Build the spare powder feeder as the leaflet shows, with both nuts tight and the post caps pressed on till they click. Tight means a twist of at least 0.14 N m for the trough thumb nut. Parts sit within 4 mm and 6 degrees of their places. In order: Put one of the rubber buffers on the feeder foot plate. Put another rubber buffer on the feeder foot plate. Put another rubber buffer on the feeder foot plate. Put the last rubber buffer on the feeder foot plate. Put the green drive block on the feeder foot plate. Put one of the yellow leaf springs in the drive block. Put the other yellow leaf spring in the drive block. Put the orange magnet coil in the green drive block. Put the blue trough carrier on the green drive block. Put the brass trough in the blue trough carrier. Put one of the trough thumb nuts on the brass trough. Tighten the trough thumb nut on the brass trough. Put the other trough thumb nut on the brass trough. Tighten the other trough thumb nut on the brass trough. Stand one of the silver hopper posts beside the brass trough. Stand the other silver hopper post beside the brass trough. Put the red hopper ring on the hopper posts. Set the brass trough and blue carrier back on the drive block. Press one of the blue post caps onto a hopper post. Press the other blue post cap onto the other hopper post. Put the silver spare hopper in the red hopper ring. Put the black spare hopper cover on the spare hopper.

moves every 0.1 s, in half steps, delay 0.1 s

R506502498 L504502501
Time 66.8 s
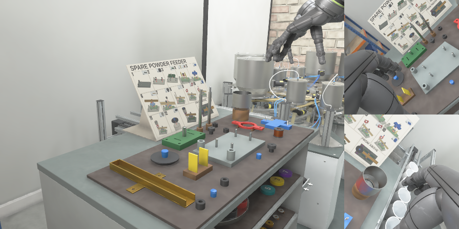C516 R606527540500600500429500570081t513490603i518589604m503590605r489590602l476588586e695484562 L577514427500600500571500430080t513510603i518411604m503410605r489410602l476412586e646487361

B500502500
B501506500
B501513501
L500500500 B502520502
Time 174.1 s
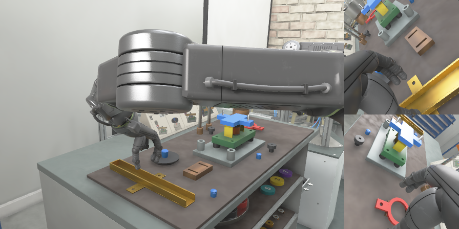C516 R598562522500600497415498448078t512494605i520584606m505585606r492534555l481534549e676517495 L484577418500600500433500425046t513490604i520431606m505431605r491467556l482467550e496510339

L501542498
L501546498
L501542498
L501536498500500500500
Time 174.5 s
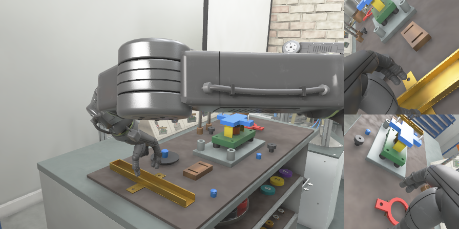C516 R597562523500600497415498448078t512494605i520584606m505585606r492534555l481534549e676517495 L484584418500600500433500426046t513490604i520431606m505431605r491467556l482467550e496514341

L501524498
hold
hold
hold
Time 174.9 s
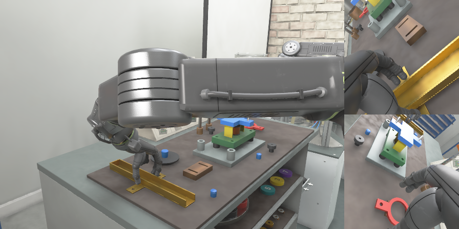C516 R597562522500600497415498448078t512494605i520584606m505585606r492534555l481534549e676517495 L484587418500600500433500425046t513490604i520431606m505431605r491467556l482467550e496515341

hold
L501500498t500493500i500505500m500506500
Lt500488500i500511500m500511500
L501502498t500495500i500506500m500506500
Lt500489498i500505499m500505499r500500499l500500499
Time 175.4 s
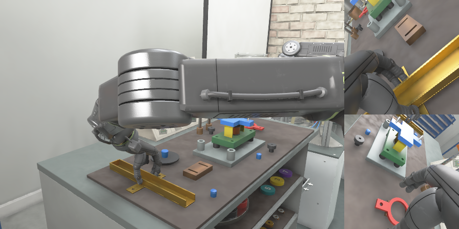C516 R598562523500600497415498448078t512494605i520584606m505585606r492534555l481534549e676517495 L484588418500600500433500425033t513484605i520438606m505438606r491467556l482467550e496515341

Lt502474492i499511497m500511496r500500497l501500498
Lt504461483i498519494m499518492
Lt505461482i498519494m499518492l501500498
L502494499t505460481i498521493m499520492r500500498l501500498
L502474499r500500498
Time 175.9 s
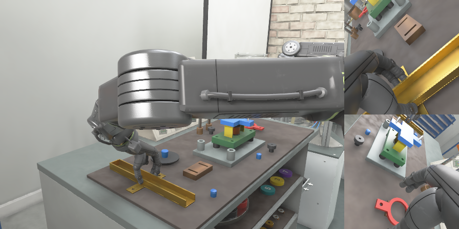C516 R597562522500600497415498448078t512494605i520584606m505585606r492534555l481534549e676517496 L484588418500600500433500425029t513481604i520439605m505439605r491467553l482467548e496515341

L502444499r500500498l500500498
L502406499t505462483i498520494m500519493r500500498l500500498
L507374502500496500500t504464484i498519494m500518493r500500498
L526370517500486500500t504466486i498518495m499517494r500500498l500499498
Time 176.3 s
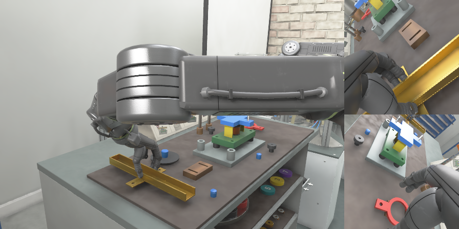C516 R597562523500600497415498448078t512494605i520584606m505585606r492534555l481534549e676517495 L484579418500600500433500425029t513481604i521439605m506439605r492467551l482467545e496511338

L544382535500472500500t504468487i497517495m499516494r500499498e507444490
L561416551500460500500t504469488i497516496m499515495e508446498
L571444558500454500500t504470489i498515496r500499499l500499499e507448510
L576466561500450500500t503471489r500499499e508446521
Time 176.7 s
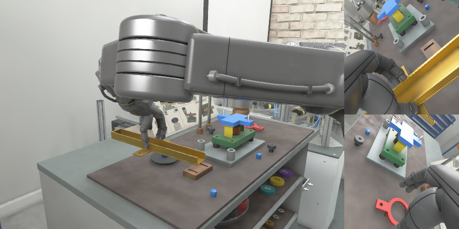C516 R597562522500600497415498448078t512494605i520584606m505585606r492534555l481534549e676517495 L491562424500600499446499416030t513481604i519438605m506438605r492466548l482466544e498502337

L579476563502450499500e510444533
L579478563502450499500m499514495r500499499e510444543
L579480563502450499500e511450551
L579480563502448499500m499515495r500499499e512456561
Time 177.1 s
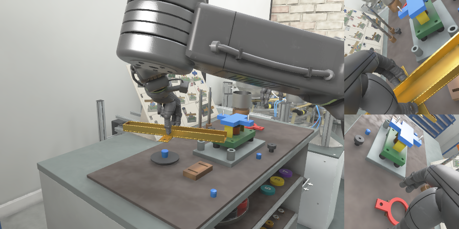C516 R597562523500600497415498448078t512494605i520584606m505585606r492534555l481534549e676517495 L502559433500600499468499405030t513481604i520438605m505438605r492465548l482465543e499495341

L579480563502448499500e514458569
L579480564502448499500t502470489i499517496
L579478564502450499500
L579480564502450499500
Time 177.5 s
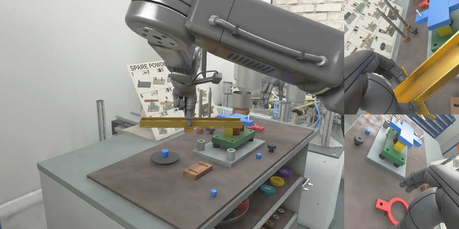C516 R597562523500600497415498448078t512494605i520584606m505585606r492534555l481534549e676517495 L514556444500600499497499400030t513481604i520438605m504438605r492464547l482465543e501487351

L577480563502448499500
L577480563502448501500t503471490i498515496m500514495
L577480563502448501500t503472490i498514496
L577478563502448501500e560474607
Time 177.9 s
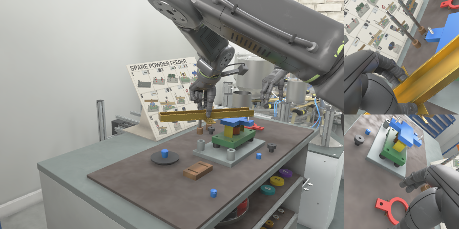C516 R598562523500600497415498448078t512494605i520584606m505585606r492534555l481534549e676517495 L528553456500600499528499404030t513481604i520439605m505438605r492464547l482465543e509479371

L579480563502448499500t503473491m500513495e560488605
L577480563502448499500t503471490i498515496m500514495e561502603
L576480561502450499500t503470489i498516496m500515495
L574484560502452499500t503469488m499515494
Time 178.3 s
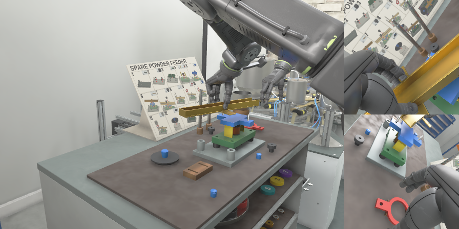C516 R598562523500600497415498448078t512494605i520584606m505585606r492534555l481534549e676517495 L541551467500600499555499416030t513481604i519439605m505439605r492464547l482465543e519478388

L570490555502454501500e570518590
L555506540501466502500e547538574
L536520523501478502500t503468487i499517495m500516494e519550553
L515526508t503467487e498550530
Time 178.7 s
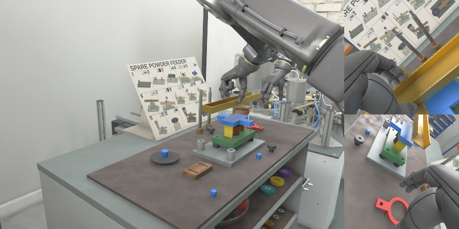C516 R598562523500600497415498448078t512494605i520584606m505585606r492534555l481534549e676517495 L550550475500600500572500431030t513481604i519438605m505439605r492464547l482465543e527480399

L504526501502496499500
hold
L501506498
hold
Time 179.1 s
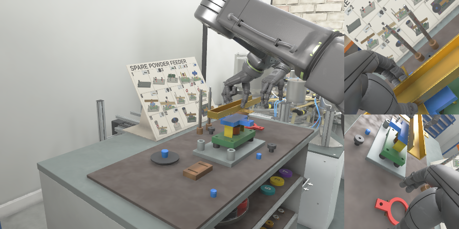C516 R597562523500600497415498448078t512494605i520584606m505585606r492534555l481534549e676517495 L552555477500600500575500434030t513481604i520439605m505439605r492464547l482465543e527487402

Lt503468488
hold
hold
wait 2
L501494496
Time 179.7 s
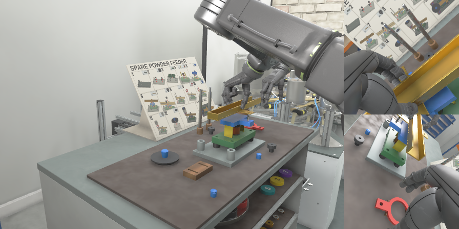C516 R598562523500600497415498448078t512494605i520584606m505585606r492534555l481534549e676517495 L552555477500600500575500434030t513481604i520439605m505439605r492464547l482465543e527487403

hold
L498494494
hold
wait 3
L503498497e497512503
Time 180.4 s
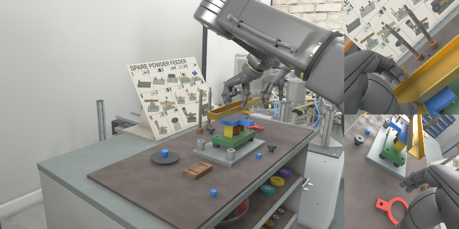C516 R598562523500600497415498448078t512494605i520584606m505585606r492534555l481534549e676517495 L552555477500600500575500434030t513481604i520439605m505439605r492464547l482465543e526487402

L503502495e493520504
L503506495e488528503
L499508496e488528503
L501510498500502500500e491530505
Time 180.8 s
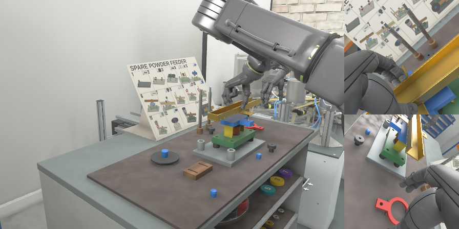C516 R598562523500600497415498448078t512494605i520584606m505585606r492534555l481534549e676517495 L552556477500600500575500434030t513481604i520439605m505439605r492464547l482465543e525491403

L501512498e493528506
L503516497e491532505
L501518498e493532506
L501518496
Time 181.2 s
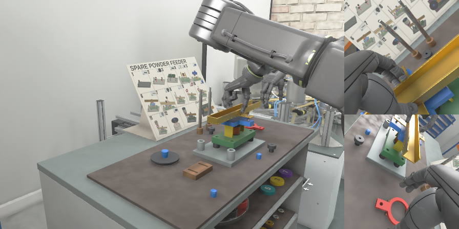C516 R598562523500600497415498448078t512494605i520584606m505585606r492534555l481534549e676517495 L552559477500600500575500433030t513481604i520439605m505439605r492464547l482465543e523495403

L499512496
L501506496
hold
hold
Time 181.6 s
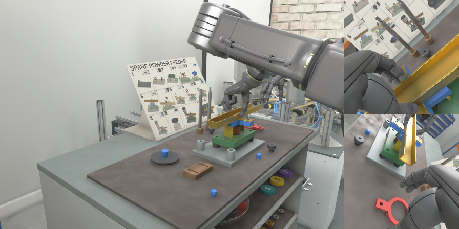C516 R598562523500600497415498448078t512494605i520584606m505585606r492534555l481534549e676518495 L552561477500600500575500433030t513481604i520439605m505439605r492464547l482465543e523497404

R498474486500496500500t500502500i500498500m500498500l501499501 L501498498t502476492i499512497m499511496
R492454471500490500500t500508500i500493500m500492500 Lt501492498i500504499m500504499
R481454435501478502500t500511500i500489500m500489500e497488503 Lt500501500i500499500m500499500
R473472400499466502500t500510500i500490500m500489500e493492506 L501496496t500501500i500499500
R465496373499458502500t500510500i500490500m500488500e490496507 Lt500501500i500498500m500498500
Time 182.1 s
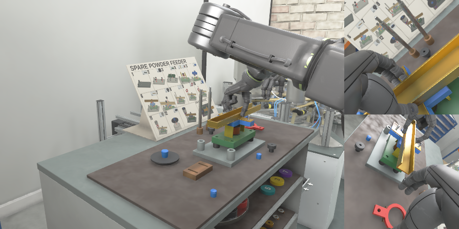C516 R596556517500600497419498442060t512503605i520575606m505576606r492534555l482533550e676516496 L552561477500600500575500433033t513483604i520437605m505437605r492464547l482465543e523497404

R462512361497454503500t500503500i500499500m500496500e480502510 L501492496t500502500i500498500m500498500
R461520357497452503500t501508499i500498499m500496499l500500499e470504513 L499470496t500506500i500495500m500495500r500501501l500500501e509468495
R461524357497452503500t500499500i500499500m500497500l500501500 L491444492t500507500i500494500m500494500r500502503l501502502e514432483
R461526357497452505500t500503500i500496500m500496500l500501500 L467422474t500504500i500497500m500496500r500501505l500501504e509400458
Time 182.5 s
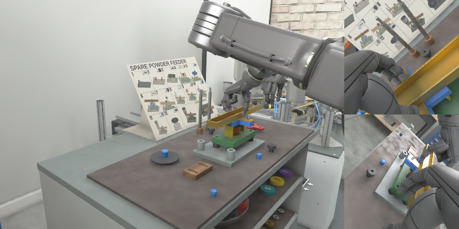C516 R589558496499600497436497423045t513511605i520570605m505568605r492534555l482533550e673516497 L552559477500600500575500433041t513487604i520433605m505433605r492465547l482465543e524493403

R462532361497452505500t500504500m500498500l500500501 L439414453i500501500m500501500l500501503e488398431
R466550377497458503500t501518497i500492499m500493498r500500498l500500499 L414414433i500502500m500502500r500500502e465418408
R472568398497466503500t500501500i500499500m500499500r500499500l500499500 L401420425r500500502l500500501e453440395
R482574432496478501500t500497500i500499500m500501500r500500501 L396424422t500499500l500500501e459444389
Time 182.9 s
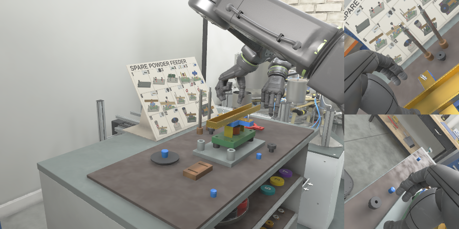C516 R583564475498600495457495410030t513521604i520564605m505562604r492534554l482533550e664519500 L543546470500600500574500433044t513490604i520432605m505432605r492466552l482467547e520478390

R491566463m500503501r500500501 L396426422r500500502l500500501e463454388
R500542485 L399426423r500500503l501500503e465466387
L398426421e463484388
R501506498 L396426422l500500501e466494389
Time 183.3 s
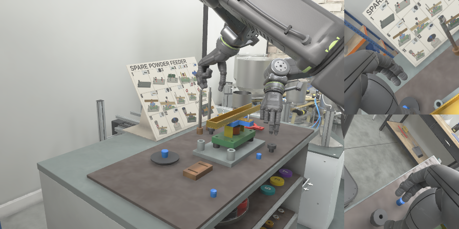C516 R582574469498600494464493407038t513514604i520564605m505565605r492534555l482532550e661522501 L526534458500600500574500433044t513489604i520433605m505432605r492466555l482467549e514472371

L394428421498498501500e471502394
L394428423e477506400
L399430425e482510409
L417440437l501500501e487510427
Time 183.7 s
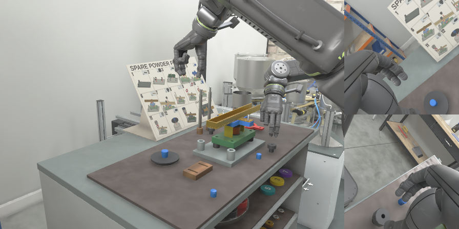C516 R582575469498600494464493407038t513514604i520564605m505565605r492534555l482532550e661522501 L511523447500600500575500434044t513489604i520433605m505432605r492466556l482467550e510472357

L435454450e491510446
L461472468500500500500e495506470
hold
L494494493
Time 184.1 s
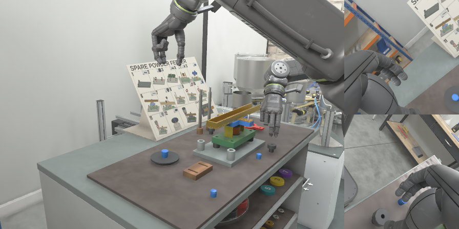C516 R582575468498600494464493407038t513514604i520564605m505565605r492534555l482532550e661522501 L499515438500600500575500434044t513489604i520433605m505432605r492466556l483467550e508473347

hold
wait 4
R499500496 L502498499
hold
hold
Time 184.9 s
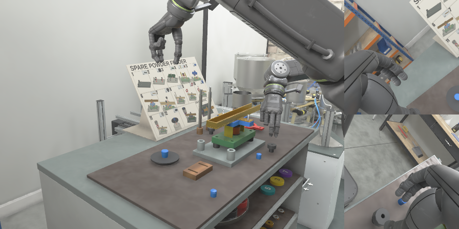C516 R581575468498600494464493407038t513514604i520564605m505565605r492534555l482532550e661522501 L498515438500600500575500434044t513489604i520433605m505432605r492466556l483467550e508473346

hold
R501514498 L501500498t500497500i500503500m500503500
R502528499 Lt500495500i500505500m500505500
R500542500 Li500505500m500505500
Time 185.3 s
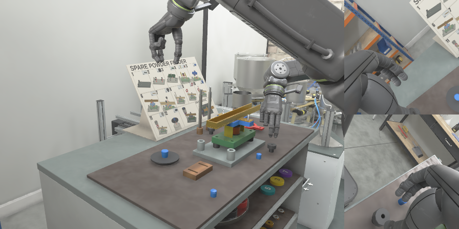C516 R581576468498600494464493407038t513514604i520564605m505565605r492534555l482532550e660522501 L498515438500600500575500434041t513488604i520434605m505434605r492466556l483467550e508473346

R500546500 Lt500496500i500505500m500505500
R499544498 Lt500496500i500505500m500505500
R501538498 Lt500496500
R501524498502498501500 Lt500499500i500501500m500501500
